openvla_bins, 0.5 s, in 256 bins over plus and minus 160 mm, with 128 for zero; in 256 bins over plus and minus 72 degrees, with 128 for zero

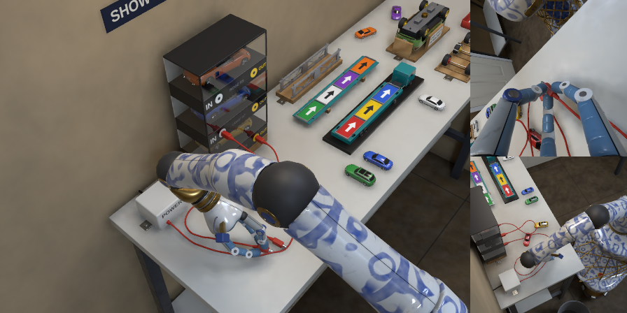R 51 190 1055, 67 65 35, -65 30 70, 10, tips 0 -11 146, 12 6 148, -13 6 147. Base. Camera 955, -6 -68 -73

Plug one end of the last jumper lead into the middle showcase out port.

128 128 128 128 128 128 8 128 139 122 114 120 117 142 120 117 128 128 128
